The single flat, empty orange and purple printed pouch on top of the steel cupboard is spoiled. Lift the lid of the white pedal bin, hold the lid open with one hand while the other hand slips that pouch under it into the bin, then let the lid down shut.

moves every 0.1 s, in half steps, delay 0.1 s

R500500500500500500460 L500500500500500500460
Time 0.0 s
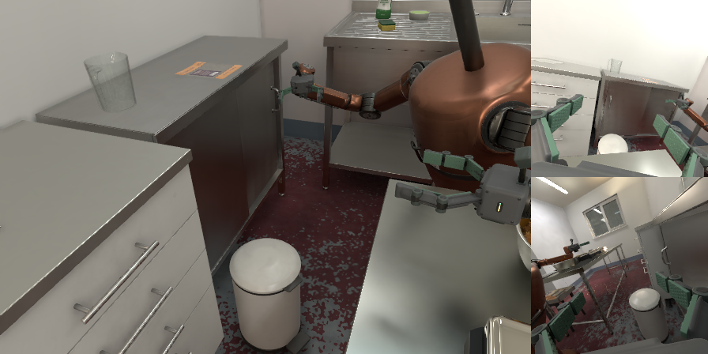C534 R524639586483507402402508517138e611675647 L564598394420507560560505579138e702603374

R499510486502502501460 L496494502495502496460
R496528459500508503460 L486488504488506492460e471484488
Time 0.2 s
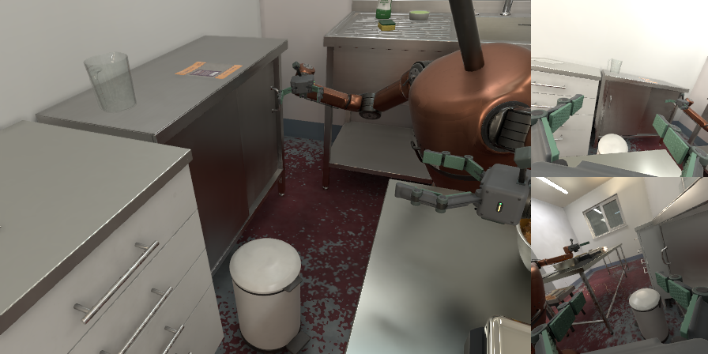C534 R524639586483507402402508517134e611675647 L564598394421507560561505579132e702603374

R494550431500514506460 L478482507484510488460e453478480
R490566409502518507460 L472482507479512487460e443480477
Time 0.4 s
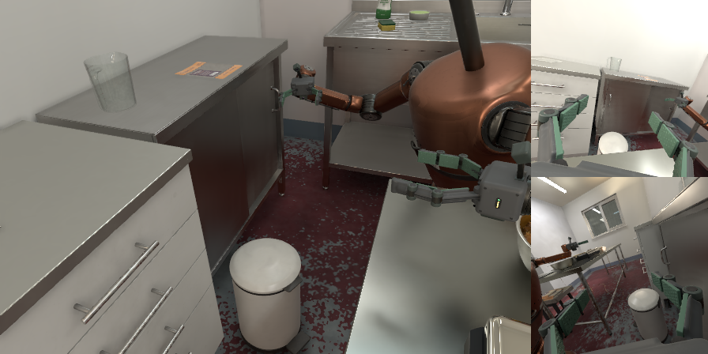C534 R523642581480507402402507520118e613679645 L562596394422513562563507577115e699601373

R491574396503520508460 L471480509478512486460e436478476
R493580390503522508460 L469480510476512485460e430480476
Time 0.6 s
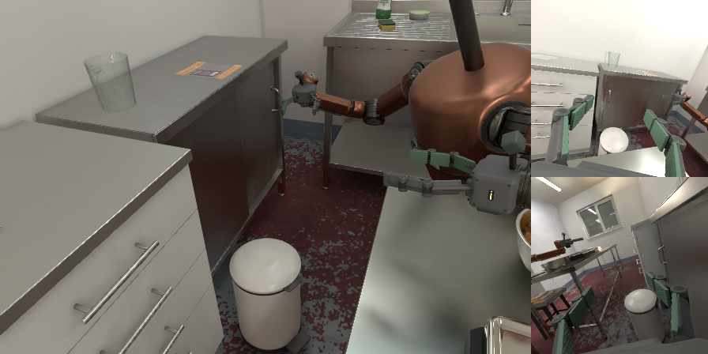C534 R522648572475508404404504526099e616684642 L560595395425519564566509575097e694599371

R496584387503522508460 L469482510476514485460e429482478
R497584385503522508460 L468484512477514487460e428486479
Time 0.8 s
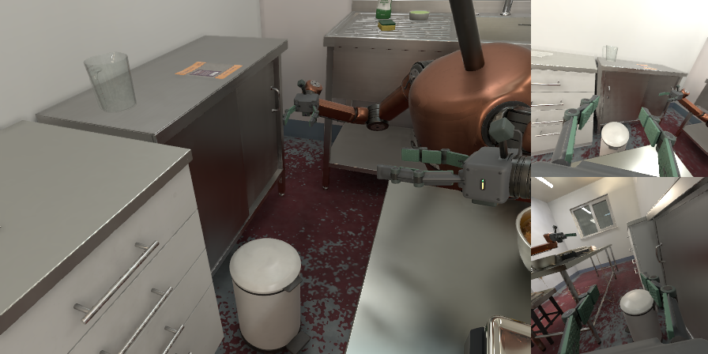C534 R522655563468508405405502532081e620689637 L557593396429527565569511571078e688598369

R498584384502522507460 L468486512475514489460e424488481
R501584384503522505460 L468486515475514489500e422490482
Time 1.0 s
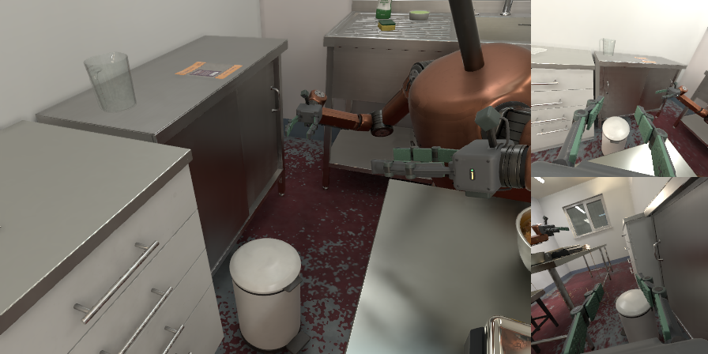C534 R521662554462508408407500538063e623694632 L554592397433534566572513568060e682597367

R504586384503522505460 L467488516475514489500e420488485
R505586385503522503460 L466490518475514489500e416492487
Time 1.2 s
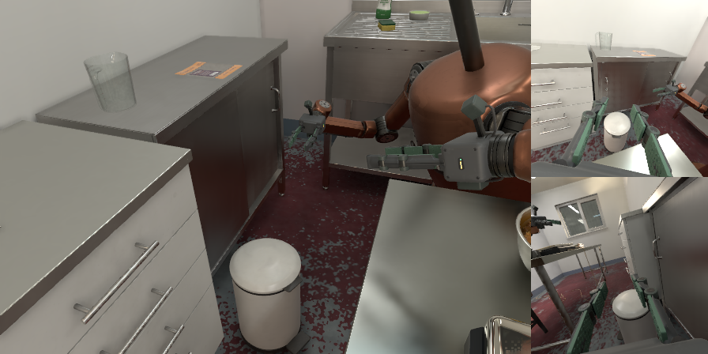C534 R521669544457508410410498543045e627698626 L552591398437541566576516563042e675596366

R508586385503522503460 L464492519475514492500
R510586386503522503464 L463496521475514492500
